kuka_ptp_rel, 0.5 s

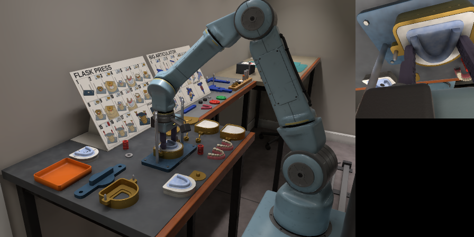R joints 11 22 19 114 -24 53 0, 497 31 52, 0 0 -100, 0 -100 0, 53. Torso joints 422. Camera 4 786 483, 47 -81 -35, -86 -51 0

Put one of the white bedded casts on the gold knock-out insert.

PTP_REL {A1 -0.21, A2 0.27, A3 -0.13, A4 -0.29, A5 -0.30, A6 0.60, A7 -0.03}
GRIP(68.0)
